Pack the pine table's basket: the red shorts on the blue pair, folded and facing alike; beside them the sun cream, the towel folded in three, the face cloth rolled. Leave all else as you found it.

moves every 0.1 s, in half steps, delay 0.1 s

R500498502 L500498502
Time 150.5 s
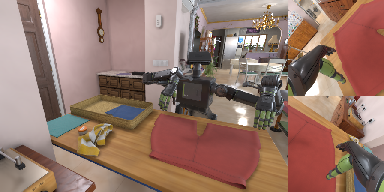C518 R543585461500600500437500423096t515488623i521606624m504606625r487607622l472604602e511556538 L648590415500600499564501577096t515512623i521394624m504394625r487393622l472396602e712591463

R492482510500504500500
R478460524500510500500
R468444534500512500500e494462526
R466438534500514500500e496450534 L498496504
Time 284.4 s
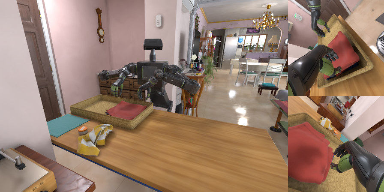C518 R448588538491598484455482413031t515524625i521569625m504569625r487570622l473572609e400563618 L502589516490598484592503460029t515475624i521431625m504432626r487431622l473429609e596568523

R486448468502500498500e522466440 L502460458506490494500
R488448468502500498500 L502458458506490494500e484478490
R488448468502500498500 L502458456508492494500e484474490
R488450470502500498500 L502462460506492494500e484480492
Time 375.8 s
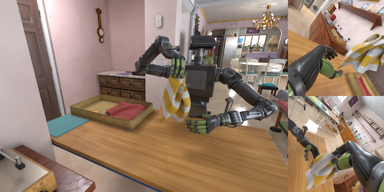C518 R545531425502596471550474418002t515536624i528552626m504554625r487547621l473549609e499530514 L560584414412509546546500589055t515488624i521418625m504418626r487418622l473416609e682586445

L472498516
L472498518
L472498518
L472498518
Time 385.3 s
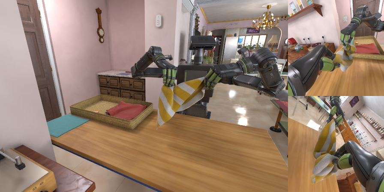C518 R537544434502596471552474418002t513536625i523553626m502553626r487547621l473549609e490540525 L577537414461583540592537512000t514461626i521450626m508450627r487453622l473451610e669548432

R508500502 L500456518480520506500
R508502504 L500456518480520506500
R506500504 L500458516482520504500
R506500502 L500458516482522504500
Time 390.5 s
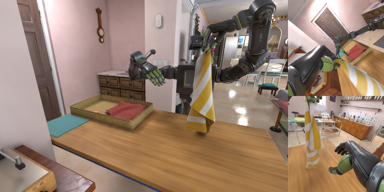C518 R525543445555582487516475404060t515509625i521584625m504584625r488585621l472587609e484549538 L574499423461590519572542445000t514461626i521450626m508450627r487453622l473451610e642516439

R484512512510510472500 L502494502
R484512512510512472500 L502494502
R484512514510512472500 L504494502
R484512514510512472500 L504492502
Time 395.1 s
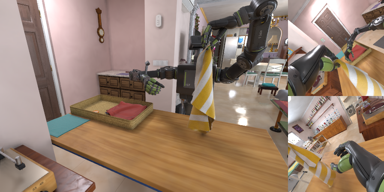C518 R528553454581527448447498415032t515524624i521570625m504572625r488573621l472575609e481554572 L574496423461590519572542445000t514462626i521450626m508450627r487453622l473451610e640513441

R538502506496522496500
R540502506496528496500
R540500506496530494500
R540500506494530494500
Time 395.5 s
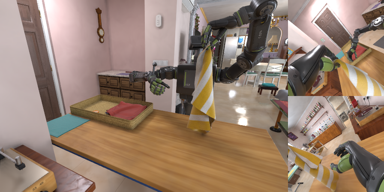C518 R535554455572524435434498425035t515522624i521572626m504573626r488573621l472575609e482560570 L574496423462590519572542445000t514462626i521450626m508450627r487453622l473451610e640513441

R540500506494528494500
R530498504496520496500
R516498502498510498500
hold
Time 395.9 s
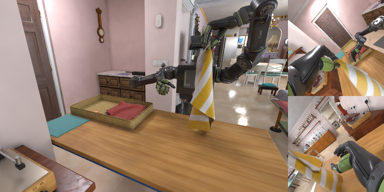C518 R542554456559518421420498440035t515522624i521572626m504572626r488573621l472575609e483569559 L574496423461590519572542445000t514461626i521450626m508450627r487453622l473451610e640513441

hold
hold
hold
hold
Re502510500
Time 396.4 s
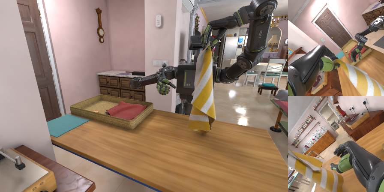C518 R543554456558518421419499441035t515522624i521572626m504572626r488573621l472575609e484570558 L574496423461590518572542445000t514461626i521450626m508450627r487453622l473451610e640513441

Re510530496
Re518550492
Re524560488
R502498500e528562486
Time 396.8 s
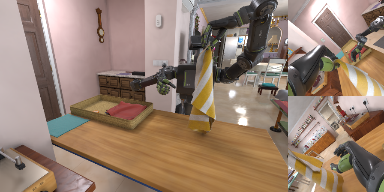C518 R542554456558518421420499441035t515522624i521572626m504572626r488573621l472575609e486576558 L574496423461590519572542445000t514461626i521450626m508450627r487453622l473451610e640513441

Re534564484
Re540566482
R504498502e544566480
Re550566476
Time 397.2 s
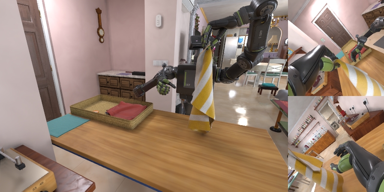C518 R542554455558518421419499441035t515522624i521572626m504572626r488573621l472575609e493590554 L574496423461590518572542445000t514461626i521450626m508450627r487453622l473451610e640513441

Re556566474
R504498496502500502500e552550464
R512492490506504506500
R522488488508510510500
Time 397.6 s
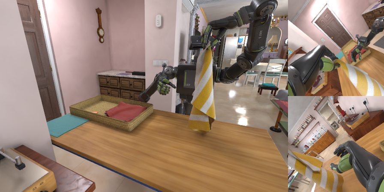C518 R543554455558519421419499441035t515522624i521572626m504572626r488573621l472575609e504603548 L574496422461590519572542445000t514461626i521450626m508450627r487453622l473451610e640513441

R526486488510512512500
R526486490512512512500
R524486492512512512500
R524488492510510514500
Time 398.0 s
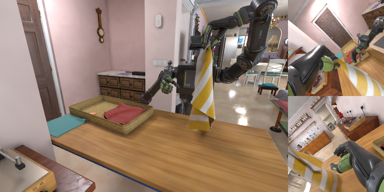C518 R547552452550529418415497447035t515522624i521572626m504572626r488573621l472575609e506599533 L574496423461590519572542445000t514461626i521450626m508450627r487453622l473451610e640513441

R524488490510510514500
R526490490510512510500
R530496494506514508500
R534500496500514506500
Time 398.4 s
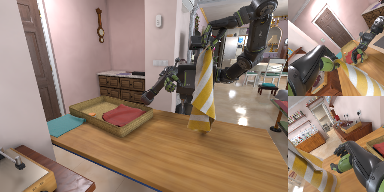C518 R552550450540539417412493454035t515522624i521572626m504572626r488573621l472575609e509592519 L574496423461590519572542445000t514461626i521450626m508450627r487453622l473451610e640513441

R536502498498516506500
R534502498498516506500
R532502498498512504500e536496468
R534498498496508504500e606560480
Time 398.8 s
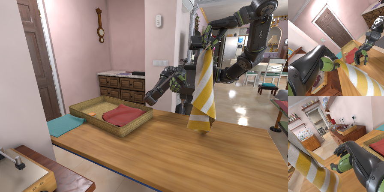C518 R559551449528541413407489465035t515522624i521572626m504572626r488573621l472575609e517589509 L574496422461590519572542445000t514461626i521450626m508450627r487453622l473451610e640513441

R528502498498512504500e638584491
R526506498500516504500e600546494
R530504498498516506500e568518492
R532504498498516506500e566514494
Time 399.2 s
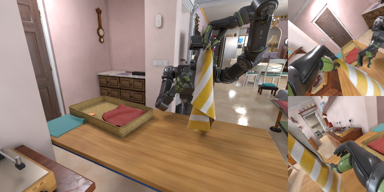C518 R565552447519541411405486473035t515522624i521572626m504572626r488573621l472575609e538600505 L575496422461590519572542445000t514461626i521450626m508450627r487453622l473451610e640513441

R526506492498512504500
R514508482e506496496
R504510476498502500500e478488494
R500510474e470484494
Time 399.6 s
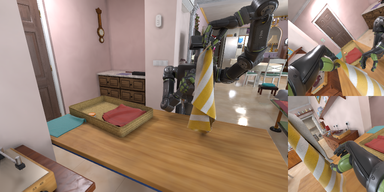C518 R570554445510540409403482481035t515522624i521572626m504572626r488573621l472575609e547601504 L575496422461590519572542445000t514461626i521450626m508450627r487453622l473451610e640513441

R502510476e472482494
R502510476e472480492
R504510474e472480490
R502510474e474478492
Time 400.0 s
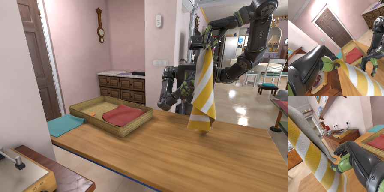C518 R570556439510540409403482482035t515522624i521572626m504572626r488573621l472575609e540597502 L574496422461590519572542445000t514461626i521450626m508450627r487453622l473451610e640513441

R500508482e482482494
Re492492498
R500500502
hold
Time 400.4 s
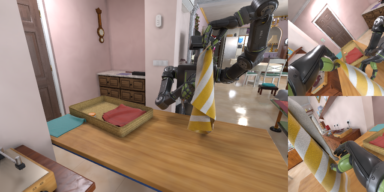C518 R571558434510540409403482482035t515522624i521572626m504572626r488573621l472575609e537594501 L574496422461590519572542445000t514461626i521450626m508450627r487453622l473451610e640513441

hold
hold
hold
R496498504
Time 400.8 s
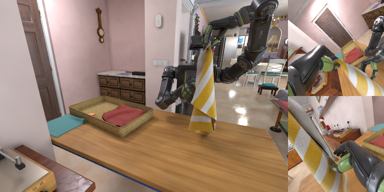C518 R571558434510540409403482482035t515522624i521572626m504572626r488573621l472575609e537594501 L575496422461590519572542445000t514461626i521450626m508450627r487453622l473451610e640513441

hold
hold
hold
hold
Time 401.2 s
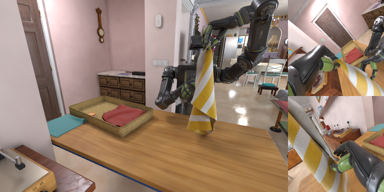C518 R571558434510540409403482482035t515522624i521572626m504572626r488573621l472575609e536594501 L574496422461590519572542445000t514461626i521450626m508450627r487453622l473451610e640513441

hold
hold
hold
hold
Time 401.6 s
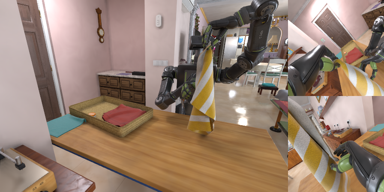C518 R571558434510540409403482482035t515522624i521572626m504572626r488573621l472575609e536594501 L574496422461590519572542445000t514461626i521450626m508450627r487453622l473451610e640513441

hold
hold
hold
hold
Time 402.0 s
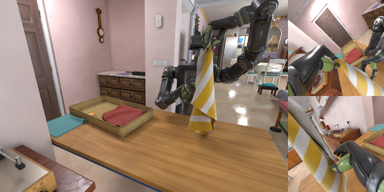C518 R571558434510540409403482482035t515522624i521572626m504572626r488573621l472575609e536594501 L574496422461590519572542445000t514461626i521450626m508450627r487453622l473451610e640513441

hold
hold
hold
hold
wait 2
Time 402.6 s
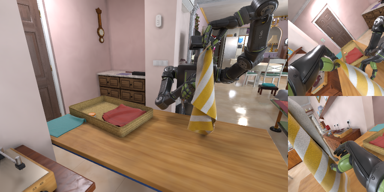C518 R571558434510540409403482482035t515522624i521572626m504572626r488573621l472575609e536594501 L574496422461590519572542445000t514461626i521450626m508450627r487453622l473451610e640513441

hold
hold
hold
hold
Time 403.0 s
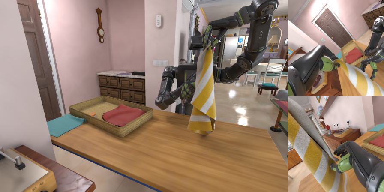C518 R571558434510540409403482482035t515522624i521572626m504572626r488573621l472575609e536594501 L574496422461590519572542445000t514461626i521450626m508450627r487453622l473451610e640513441

hold
hold
hold
hold
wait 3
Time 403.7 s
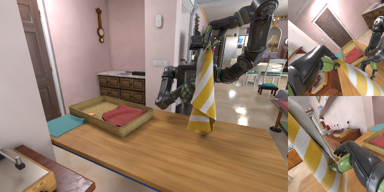C518 R571558434510540409403482482035t515522624i521572626m504572626r488573621l472575609e536594501 L574496422461590519572542445000t514461626i521450626m508450627r487453622l473451610e640513441

Rt500504500i500494499m500494499r500496500l500495500
Rt500505500
Ri500494500m500494500r500496500l500495500
Rt500504500i500496500m500495500r500496500l500495500
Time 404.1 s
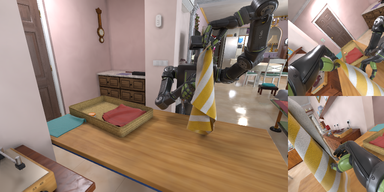C518 R571558434510540409403482482027t515526624i521567625m504567625r488569621l472571609e536594501 L574496422461590519572542445000t514461626i521450626m508450627r487453622l473451610e640513441

Rt500504500i500496500m500496500r500496500l500495500
Ri500495500m500495500r500496500l500495500
Rt499504500i500496500m500495500r500496500l500495500
Rt499504500i500495500m500495500r500496500l500495500
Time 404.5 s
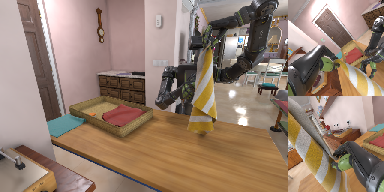C518 R571558434510540409403482482017t516530624i521562625m504562625r488564621l472565609e536594501 L574496422461590519572542445000t514461626i521450626m508450627r487453622l473451610e640513441

Rt500504500i500495500m500495500r500496500l500495500
Rt500504500i500495500m500495500r500496500l500495500
Rt500504500i500495500m500495500r500496500l500495500
Rt500505500i500495500m500495500r500496500l501495500
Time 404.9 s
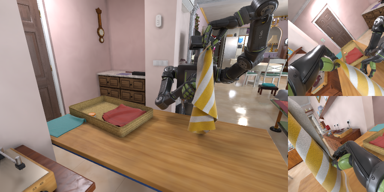C518 R571558434510540409403482482006t515534624i521556625m504556625r488560621l472558609e536594501 L574496422461590519572542445000t514461626i521450626m508450627r487453622l473451610e640513441

Rt500505500i500495500m500495500r500496500l501495500
Rt500505500i500494499m500495500r500496500l500495500
Rt500507499i500493498m500494499r500496500l500495500
Rt500506499i500495498m500497499r500495500l500496500
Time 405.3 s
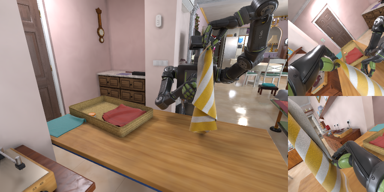C518 R571558434510540409403482482001t515536625i521552626m504551626r488555621l472552609e536594501 L574496422461590519572542445000t514461626i521450626m508450627r487453622l473451610e640513441

Rt501516495i499491497m500496497r500493500
Rt503527489i498486494m500493496
Rt504536483i498480492m501490495
hold
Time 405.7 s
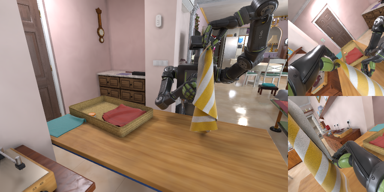C518 R571558434510540409403482482000t514538625i520551626m504550625r488548621l472549609e536594501 L574496422461590519572542445000t514461626i521450626m508450627r487453622l473451610e640513441

Rm501491495
Rm500491495
Ri499481491
hold
hold
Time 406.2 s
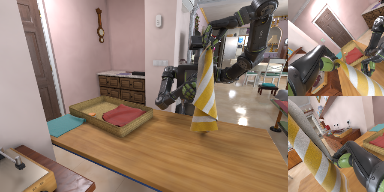C518 R571558434510540409403482482000t515539625i521551626m504549626r488547621l472549609e536594501 L574496422461590519572542445000t514461626i521450626m508450627r487453622l473451610e640513441

hold
hold
hold
hold
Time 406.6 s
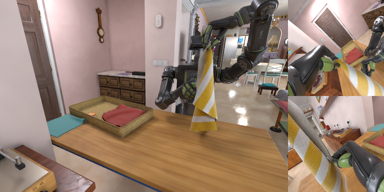C518 R571558434510540409403482482000t515539625i522551626m505549626r488547621l472549609e536594501 L574496422461590519572542445000t514461626i521450626m508450627r487453622l473451610e640513441

hold
hold
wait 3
R498496504 L500496504
R498486504e498488500 L500486504e500486502
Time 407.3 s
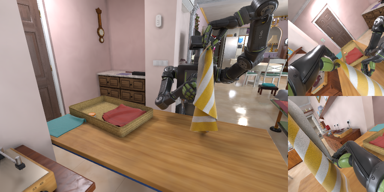C518 R571558434510540409403482482000t515539625i522551626m505549626r488547621l472549609e536594501 L574496422461590519572542445000t514461626i521450626m508450627r487453622l473451610e640513441

R498472502e498472500 L498472504e500472500
R500458502e500460500 L498456504e498456502
R500448504e502452496 L498448504e492444508
R500444504e504452494 L500446504e488442510
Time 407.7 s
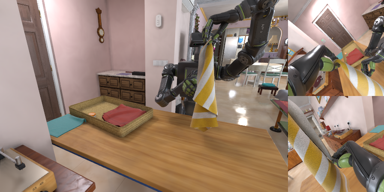C518 R571551434510540409403482482000t515539625i522551626m505549626r488547621l472549609e536589501 L574489422461590519572542445000t514461626i521450626m508450627r487453622l473451610e640507441

R498452504e502456498 L500452506e494454504
R498456502e500458500 L500456506e498458502
R498458502e500460500 L500458504e496458502
R500460504e500462500 L500460504e498460500
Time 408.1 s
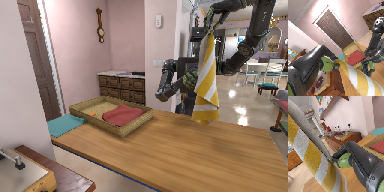C518 R570541434510540409403482482000t515539625i522551626m505549626r488547621l472549609e537579501 L575479422461590519572542445000t514461626i521450626m508450627r487453622l473451610e639496442

R500462504e500462502 L498460506e498462500
R498464504e498464504 L498464504e502468494
R498476504e496472508 L498476506e508482490
L500492504
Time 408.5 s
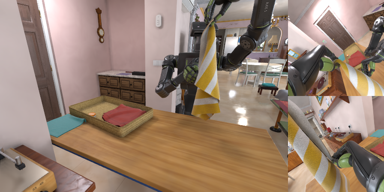C518 R570533434510540409403482482000t515539625i522551626m505549626r488547621l472549609e537570501 L574471422461590518572542445000t514461626i521450626m508450627r487453622l473451610e640488442

hold
hold
hold
hold
